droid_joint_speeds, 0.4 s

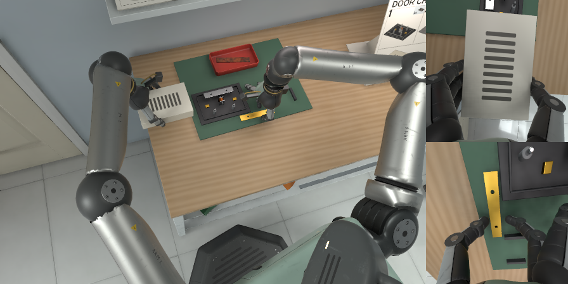R joints 122 42 -123 104 -74 20 162, 527 -265 24, -1 0 -100, 97 -24 -1, 27, tips 0 -23 146, 23 101 131, 0 22 147, -23 98 133. L joints 111 9 -119 48 -69 55 125, 672 55 99, -10 -43 -90, -98 21 1, 99, tips 0 59 145, 23 -57 146, 0 -57 146, -23 -57 146. Torso joints 527. Base. Camera 215 187 967, 29 -24 -93, -50 -86 7

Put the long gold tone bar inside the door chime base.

[0.00, 0.00, 0.00, 0.00, 0.00, 0.00, 0.00, 1.00, 0.000, 0.014, -0.009, 0.000, -0.013, 0.011, 0.000, -0.026, -0.014, 0.000, -0.013, 0.013, 0.00, 0.00, 0.01, 0.01, 0.00, -0.01, 0.00, 0.33, 0.000, 0.000, 0.000, 0.000, 0.000, 0.000, 0.000, 0.000, 0.000, 0.000, 0.000, 0.000, 0.000, 0.000, 0.000, 0.000]
